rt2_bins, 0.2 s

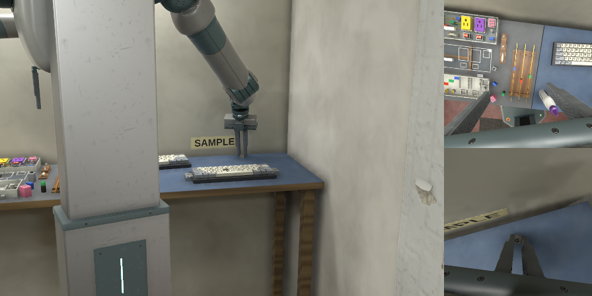R 575 -729 821, 21 -17 -96, -63 -78 0, 15. L 568 -18 1073, 0 0 -100, 0 -100 0, 128. Base. Camera -1197 267 1334, 87 -44 -24, -45 -89 0

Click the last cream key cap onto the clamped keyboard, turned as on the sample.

0 127 128 145 128 128 128 236 128 128 128 128 128 128 0 128 128 128
